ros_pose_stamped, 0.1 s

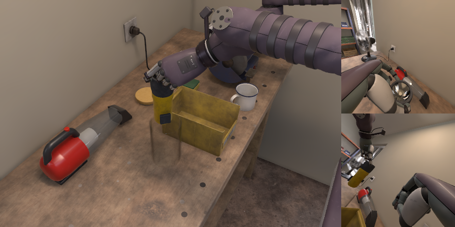R 692 -224 1170, 50 59 -64, 41 49 77, 0, tips 22 46 89, 16 42 140, 6 35 80, -9 32 70, -22 31 63. L 690 76 1230, 59 -30 -75, -45 -89 0, 41, tips 15 -2 140, 15 -78 141, 7 -37 65, -9 -36 57, -23 -36 52. Camera 309 670 1725, 38 -64 -67, -86 -51 0
right_pose: {position: {x: 0.6924, y: -0.2238, z: 1.1702}, orientation: {x: 0.311, y: 0.850, z: 0.400, w: 0.145}}
right_gripper: {position: 0.0000}
right_thumb: {thumb_x: 0.0220, thumb_y: 0.0464, thumb_z: 0.0892}
right_index: {index_x: 0.0157, index_y: 0.0418, index_z: 0.1402}
right_middle: {middle_x: 0.0064, middle_y: 0.0346, middle_z: 0.0801}
right_ring: {ring_x: -0.0089, ring_y: 0.0317, ring_z: 0.0705}
right_little: {little_x: -0.0223, little_y: 0.0314, little_z: 0.0627}
left_pose: {position: {x: 0.6897, y: 0.0760, z: 1.2302}, orientation: {x: 0.909, y: -0.218, z: 0.346, w: 0.080}}
left_gripper: {position: 0.0405}
left_thumb: {thumb_x: 0.0152, thumb_y: -0.0022, thumb_z: 0.1398}
left_index: {index_x: 0.0151, index_y: -0.0783, index_z: 0.1405}
left_middle: {middle_x: 0.0066, middle_y: -0.0372, middle_z: 0.0653}
left_ring: {ring_x: -0.0088, ring_y: -0.0365, ring_z: 0.0574}
left_little: {little_x: -0.0232, little_y: -0.0358, little_z: 0.0523}

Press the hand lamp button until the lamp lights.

right_pose: {position: {x: 0.6896, y: -0.2387, z: 1.1697}, orientation: {x: 0.306, y: 0.845, z: 0.413, w: 0.146}}
right_thumb: {thumb_x: 0.0219, thumb_y: 0.0460, thumb_z: 0.0890}
right_index: {index_x: 0.0154, index_y: 0.0421, index_z: 0.1403}
right_middle: {middle_x: 0.0063, middle_y: 0.0345, middle_z: 0.0802}
right_ring: {ring_x: -0.0089, ring_y: 0.0317, ring_z: 0.0704}
right_little: {little_x: -0.0224, little_y: 0.0312, little_z: 0.0628}
left_pose: {position: {x: 0.6877, y: 0.0627, z: 1.2296}, orientation: {x: 0.910, y: -0.219, z: 0.344, w: 0.080}}
left_gripper: {position: 0.0256}
left_thumb: {thumb_x: 0.0175, thumb_y: -0.0292, thumb_z: 0.1370}
left_index: {index_x: 0.0170, index_y: -0.0518, index_z: 0.1342}
left_ring: {ring_x: -0.0088, ring_y: -0.0365, ring_z: 0.0573}
